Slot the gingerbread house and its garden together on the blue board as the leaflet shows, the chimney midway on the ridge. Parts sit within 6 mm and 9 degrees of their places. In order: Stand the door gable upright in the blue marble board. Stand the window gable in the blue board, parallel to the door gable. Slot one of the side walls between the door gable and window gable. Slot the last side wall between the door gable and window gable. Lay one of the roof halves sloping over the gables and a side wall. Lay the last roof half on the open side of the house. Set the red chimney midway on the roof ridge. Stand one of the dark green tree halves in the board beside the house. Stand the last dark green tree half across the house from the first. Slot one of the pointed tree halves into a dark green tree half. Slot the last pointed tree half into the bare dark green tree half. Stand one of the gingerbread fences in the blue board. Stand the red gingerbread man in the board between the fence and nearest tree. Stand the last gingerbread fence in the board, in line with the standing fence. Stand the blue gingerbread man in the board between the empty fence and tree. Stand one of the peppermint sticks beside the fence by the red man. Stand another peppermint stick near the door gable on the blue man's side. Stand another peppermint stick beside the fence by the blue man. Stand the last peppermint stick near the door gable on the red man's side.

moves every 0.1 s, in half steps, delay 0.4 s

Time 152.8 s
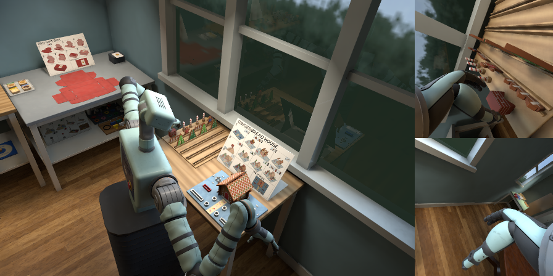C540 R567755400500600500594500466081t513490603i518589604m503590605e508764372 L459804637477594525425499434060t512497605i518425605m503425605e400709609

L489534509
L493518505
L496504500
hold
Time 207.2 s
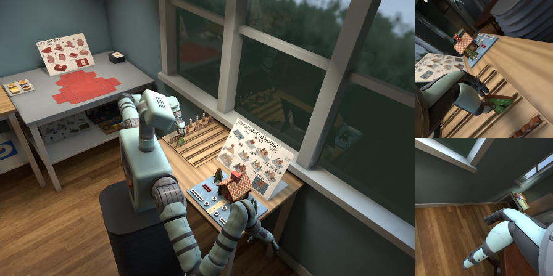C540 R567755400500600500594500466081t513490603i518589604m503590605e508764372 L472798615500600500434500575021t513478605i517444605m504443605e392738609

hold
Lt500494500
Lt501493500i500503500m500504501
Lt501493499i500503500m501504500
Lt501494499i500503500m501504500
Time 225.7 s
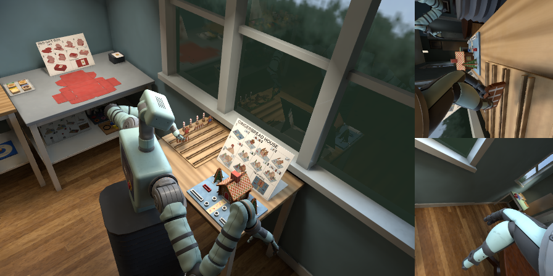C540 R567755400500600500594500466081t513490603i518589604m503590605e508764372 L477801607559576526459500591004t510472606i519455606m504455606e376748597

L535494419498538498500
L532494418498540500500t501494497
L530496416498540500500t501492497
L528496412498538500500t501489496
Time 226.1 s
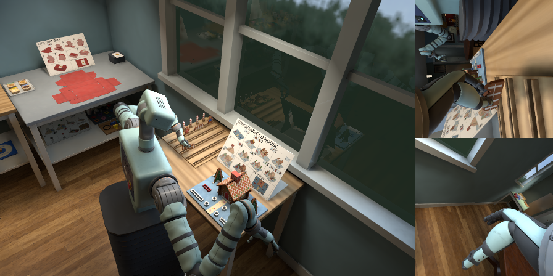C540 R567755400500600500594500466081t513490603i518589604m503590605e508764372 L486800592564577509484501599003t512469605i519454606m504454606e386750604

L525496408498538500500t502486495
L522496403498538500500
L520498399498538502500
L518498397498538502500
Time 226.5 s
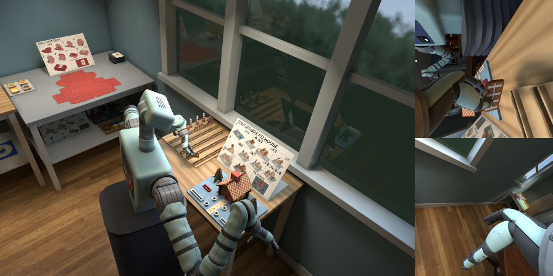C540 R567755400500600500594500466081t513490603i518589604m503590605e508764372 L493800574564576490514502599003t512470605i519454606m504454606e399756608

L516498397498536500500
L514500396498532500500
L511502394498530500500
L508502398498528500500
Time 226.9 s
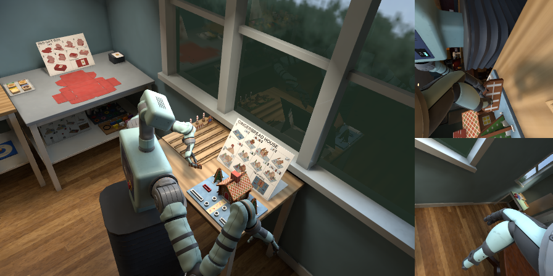C540 R568755400500600500594500466081t513490603i518589604m503590605e508764372 L499800549556577469544504590002t512468604i519453606m504453607e417765609

L505504405498524500500
L501512421498518500500
L498520450500512500500
L497518474500506500500
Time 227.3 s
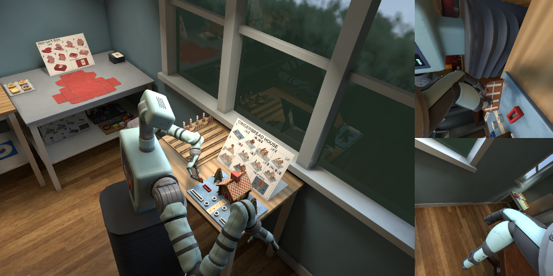C540 R568755400500600500594500466081t513490603i518589604m503590605e508764372 L502801525546577456565505576002t512468604i519453606m504453607e437773604

L497508492
L498500500
hold
hold
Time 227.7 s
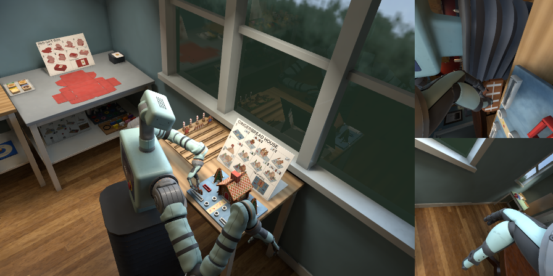C540 R568755399500600500594500466081t513490603i518589604m503590605e508764372 L502805510540577450574505567002t512468604i519453606m504453607e450779595

hold
hold
L496498502
hold
hold
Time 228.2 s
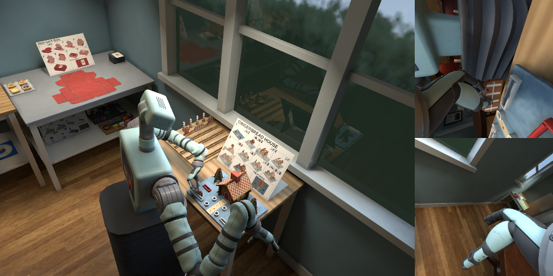C540 R568755400500600500594500466081t513490603i518589604m503590605e508764372 L502806510540577450574505567002t512468604i519453606m504453607e451780594

L496496500
hold
L498498500500502500500
L500502502496510500500
L502506504494518503500
L502506504495520505500
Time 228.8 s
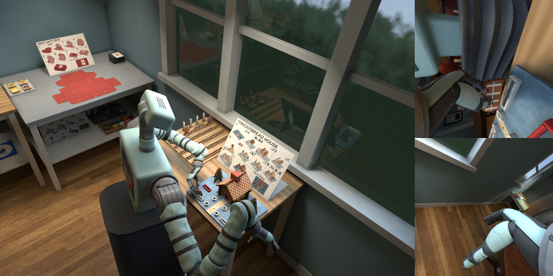C540 R568755400500600500594500466081t513490603i518589604m503590605e508764372 L502806510540577450574505567002t512468604i519453606m504453607e451780594

L502506502495520505500
L500502502496512502500
L498498500
hold
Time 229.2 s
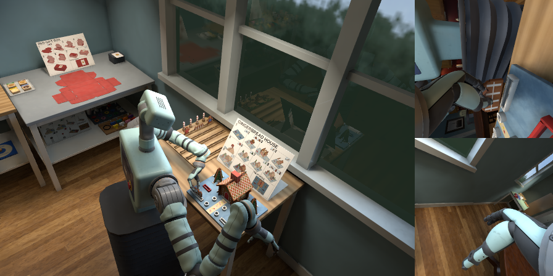C540 R568755400500600500594500466081t513490603i518589604m503590605e508764372 L502807510534576444580508560002t512468604i519453606m504453607e453780594

hold
L498500502
L500504502502500502500
L500512500
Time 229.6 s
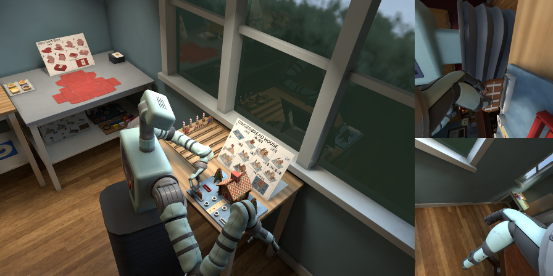C540 R568755400500600500594500466081t513490603i518589604m503590605e508764372 L503808510528575440584511554002t512468604i519453606m504453607e456779593

L498518500
L496520502
L496518502
hold
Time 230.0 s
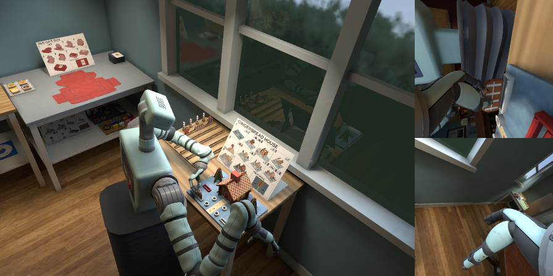C540 R568755400500600500594500466081t513490603i518589604m503590605e508764372 L503809510528576441583511554002t512468604i519453606m504453607e456779592

hold
L498500500
hold
Lt500498500i499504499m500503499
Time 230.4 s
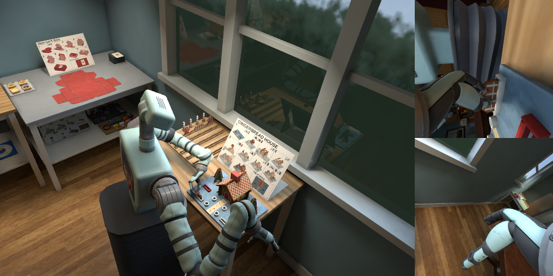C540 R568755400500600500594500466081t513490603i518589604m503590605e508764372 L503813510528576441584511554002t512468604i519453606m504453607e455781591

Lt500499500i500501500m500501500
L498498500t501500500i500499500m500499500
Lt501500500m500498500
L496494502t500501500i500498500m500498500
L487480512t500502500i500497500m500497500
L479462525t500506499i500493499m500494499
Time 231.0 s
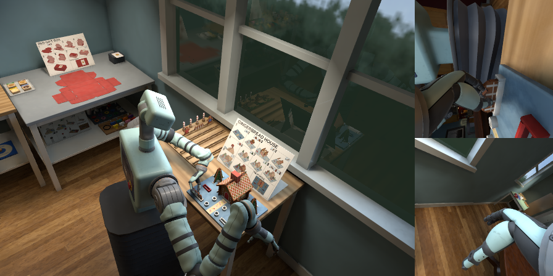C540 R568755400500600500594500466081t513490603i518589604m503590605e508764372 L503813510528576441583511554004t512469605i519452607m504453607e455781591

L473450542500496500500t500508500i499492499m500492499
L471446558502490502500t500506500i499494499m500494499
L475458576507480505500
L481472589511472507500i499500500
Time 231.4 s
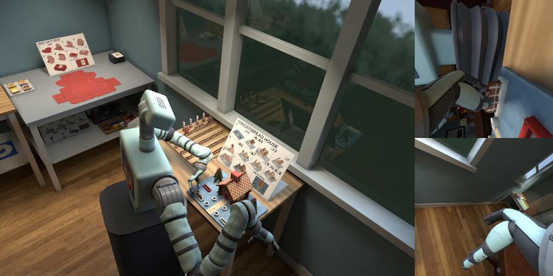C540 R568755399500600500594500466081t513490603i518589604m503590605e508764372 L501810512528576441583511554008t512471605i519450607m504450607e454780592

L483480593511470509500t501501500
L483484591511468509500m500501500
L484488585509466509500
L484488583509468511500
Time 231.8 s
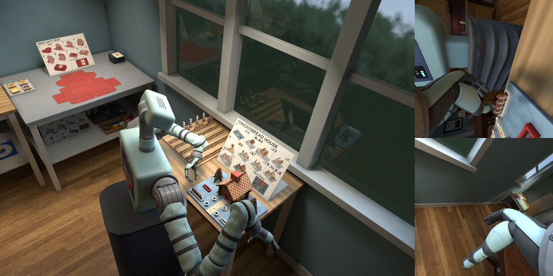C540 R568755400500600500594500466081t513490603i518589604m503590605e508764372 L497801526533579448576510564021t512477605i518443605m504443606e445772603

L486488580509468511500
L487490576509468511500
L487492576507468511500
L487492574507468511500
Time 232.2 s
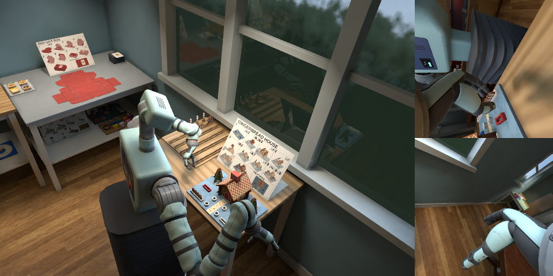C540 R568755400500600500594500466081t513490603i518589604m503590605e508764372 L494798544538584461560509580021t513478604i518444606m504444606e430760611

L487490574508468513500
L489490574506468513500
L489492572506466513500
L489494572506466513500
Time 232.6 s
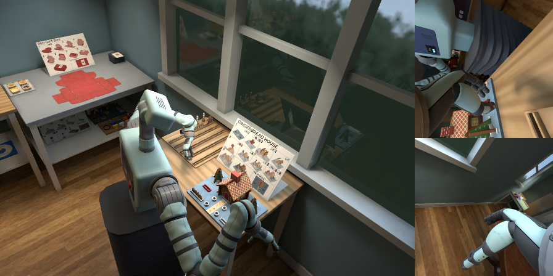C540 R568755400500600500594500466081t513490603i518589604m503590605e508764372 L491797564538590478535508593021t513478604i518444606m504444606e418750615

L489494574504468514500
L487492574502468514500
L489492576502468514500
L489494576502466514500
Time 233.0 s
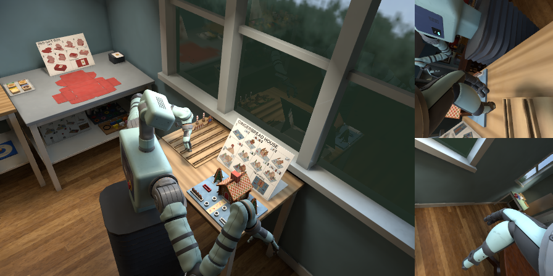C540 R568755400500600500594500466081t513490603i518589604m503590605e508764372 L489795581532594491510506599021t513478604i518444606m504444606e410740615

L487494578502466514500
L488494580500468514500
L488494582497468512500
L488496584497466512500
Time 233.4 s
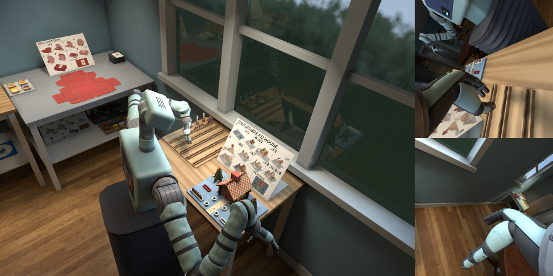C540 R567755400500600500594500466081t513490603i518589604m503590605e508764372 L486794598523597499484505599021t513478604i518444606m504444606e407733615

L487498588498466514500
L487498592498468514500
L487500588497472512500
L488504580497474508500
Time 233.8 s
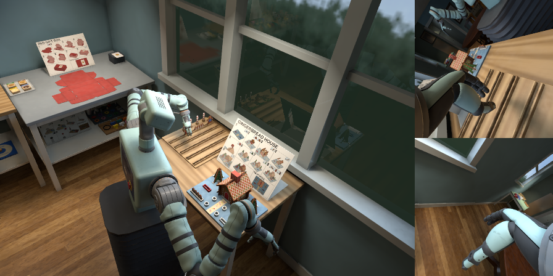C540 R567755400500600500594500466081t513490603i518589604m503590605e508764372 L484794614514599502463503593021t513478604i518444606m504444606e406730615

L491514558499482506500
L494522533498490504500
L498516514500494502500
hold
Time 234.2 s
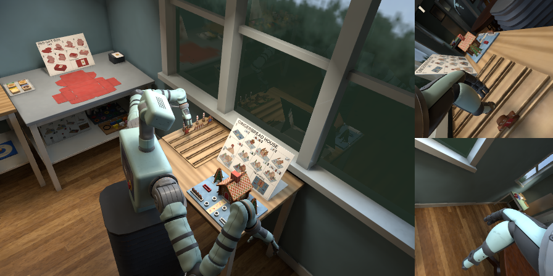C540 R567755400500600500594500466081t513490603i518589604m503590605e508764372 L481794634503600501442501581021t513478604i518444606m504444606e410733615

hold
hold
hold
hold
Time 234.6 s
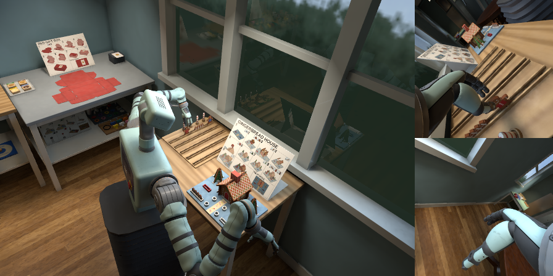C540 R567755400500600500594500466081t513490603i518589604m503590605e508764372 L480798643500600499433501575021t513478604i518444606m504444606e414738616

L500496496
hold
hold
hold
Le500512500
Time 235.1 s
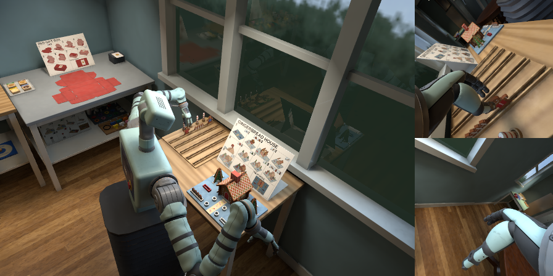C540 R567755400500600500594500466081t513490603i518589604m503590605e508764372 L480798643500600500433500575021t513478604i518444606m504444606e414738616

Le500530498
Le497542494
Le499548492
Le505554491
Le511558489
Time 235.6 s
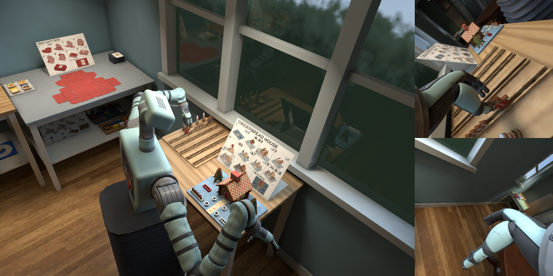C540 R567755400500600500594500466081t513490603i518589604m503590605e508764372 L480798642500600500434500575021t513478604i518444606m504444606e413738616

L500498498e514556486
Le517548488
hold
hold
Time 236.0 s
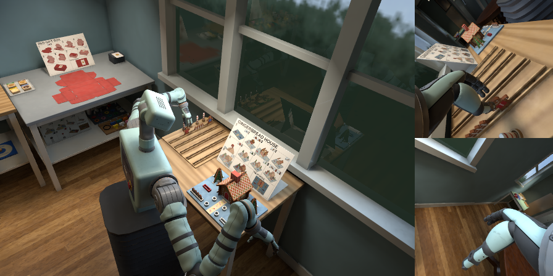C540 R567755400500600500594500466081t513490603i518589604m503590605e508764372 L480798642500600500434500575021t513478604i518444606m504444606e413749614

hold
L498526498
L498554498
L498560498
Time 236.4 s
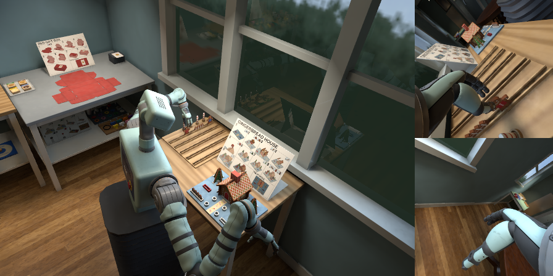C540 R567755400500600500594500466081t513490603i518589604m503590605e508764372 L480798642500600500433500575021t513478604i518444606m504444606e415758612

L498552498502502500500
L498530498
L498508498
hold
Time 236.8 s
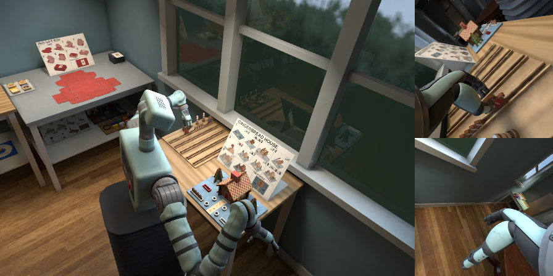C540 R567755400500600500594500466081t513490603i518589604m503590605e508764372 L480804642500600499433500575021t513478604i518444606m504444606e416761610

hold
Lt500494500i500504500m500504500
Lt500495500i501504500
Lt500494500
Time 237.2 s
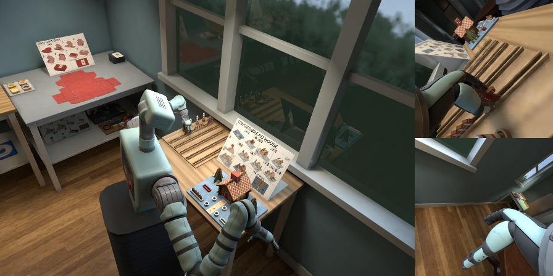C540 R568755400500600500594500466081t513490603i518589604m503590605e508764372 L480812642500600500434500575021t513478604i518444606m504444606e418765609

Lt500494500i500504500m500504500
Lt501494500
Lt501494499i499503500m500504500
Li500503500m500504500
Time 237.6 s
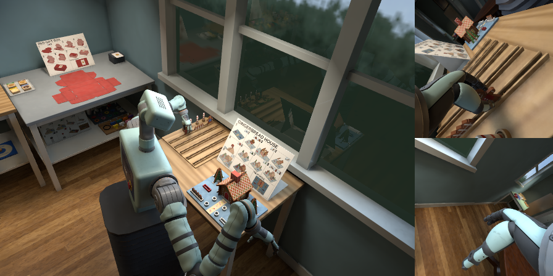C540 R567755400500600500594500466081t513490603i518589604m503590605e508764372 L480812642500600500434500575014t513474605i518447606m504447606e418765609

Lt500496499i500503499m500505499
Lt500494499i500503500
Lt500491498i500503500m499505499
Lt500490497m499506498
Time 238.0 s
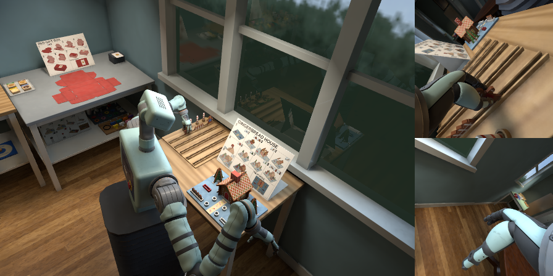C540 R567755400500600500594500466081t513490603i518589604m503590605e508764372 L480812642500600500434500575005t514468604i518450606m504451606e418765609

Lt500489496i500505499
L498496498t499489496i499506498m501507496
L498484500
L498472500
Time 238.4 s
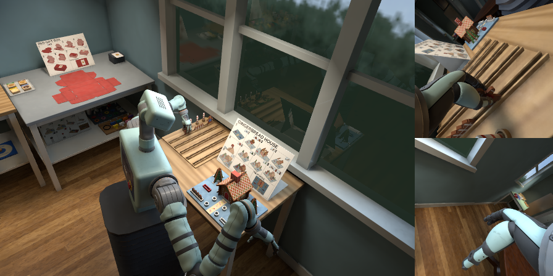C540 R567755400500600500594500466081t513490603i518589604m503590605e508764372 L480812642500600500434500575003t513467605i518451606m503452607e418765609

L498464498
L498462498
L498476498
hold
hold
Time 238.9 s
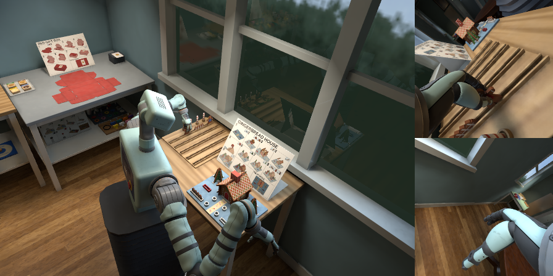C540 R568755400500600500594500466081t513490603i518589604m503590605e508764372 L480809642500600500434500575002t512467605i518452606m503452606e417763610

L504486483498504500500
L510474463498512500500
L517476440500520500500
L525482420500526500500e500510496
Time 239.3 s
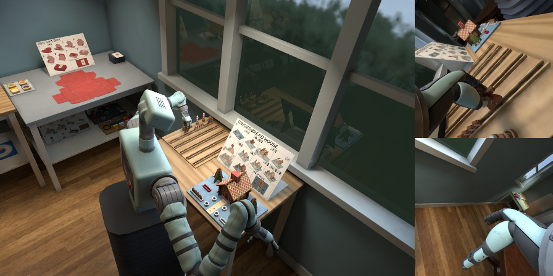C540 R567755400500600500594500466081t513490603i518589604m503590605e508764372 L480804642500600500434500575002t513467605i518452606m503453606e416761610

L527486410498530500500
L529488408498534498500
L527490408496536498500
L528490412496536500500
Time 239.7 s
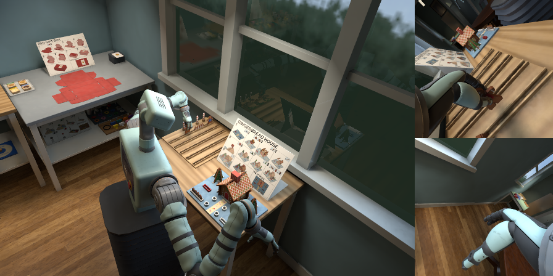C540 R567755400500600500594500466081t513490603i518589604m503590605e508764372 L482801635500600500441500581002t513467605i518452606m503453606e414760611

L526492414498536500500
L526494416498536500500
L524494418496536500500e546514496
L524494418498536500500e550514494
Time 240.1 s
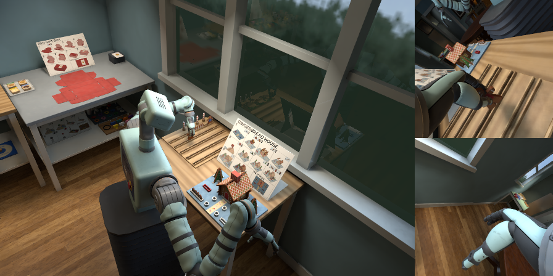C540 R567755400500600500594500466081t513490603i518589604m503590605e508764372 L488799617500600500459500591002t513467605i518452606m503453606e416762610

L525494420498536500500e552512494
L523494423498536500500
L523496421498536500500
L523496421498536500500
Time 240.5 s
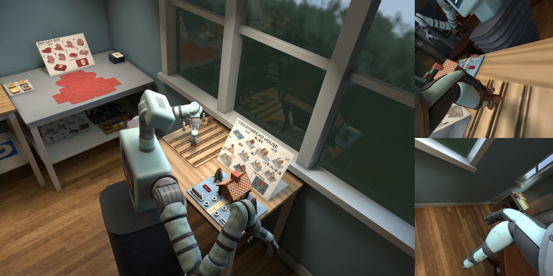C540 R568755400500600500594500466081t513490603i518589604m503590605e508764372 L494798597498600499489501599002t513467605i518452606m503453606e424764610

L523496423498536500500
L523496421498534500500
L524498418498534500500e573512469
L524498418498534500500e576512463
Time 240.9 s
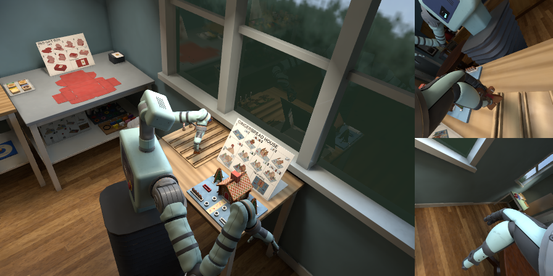C540 R568755400500600500594500466081t513490603i518589604m503590605e508764372 L499798579497600499516502599002t513467605i518452606m503453606e437766608

L524498416498536500500e578506458
L526500412498536500500
L527500410498534500500
L527502408498532500500
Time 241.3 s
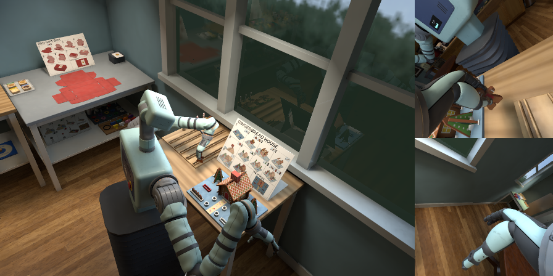C540 R568755400500600500594500466081t513490603i518589604m503590605e508764372 L505797562496600499542503591002t513467605i518452606m503453606e452767604

L526506412500530500500
L521508423500526500500
L514516446498518500500
L507522471498510498500
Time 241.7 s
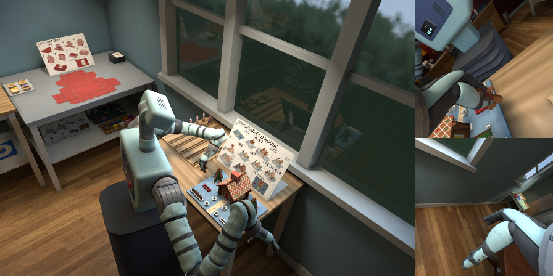C540 R568755400500600500594500466081t513490603i518589604m503590605e508764372 L511798542495600499565504576002t513467605i518452606m503453606e469767593

L501514488500504498500e506504487
hold
L498498502
hold
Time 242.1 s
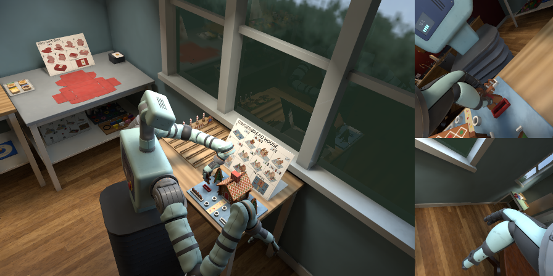C540 R568755399500600500594500466081t513490603i518589604m503590605e508764372 L516800527493600500578505563002t513467605i518452606m503453606e482767580

hold
L496508502
L497518504498502500500
L496520502
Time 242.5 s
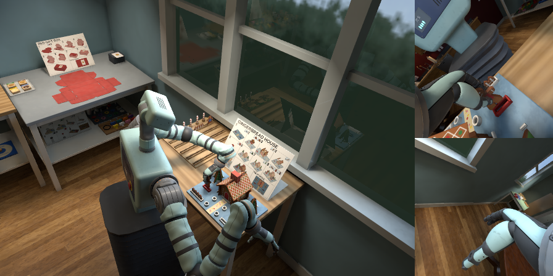C540 R568755400500600500594500466081t513490603i518589604m503590605e508764372 L517803524494600500580505560002t513467605i518452606m503453606e483767579

L496520500
L496520500
L498518500
L498510500500500498500
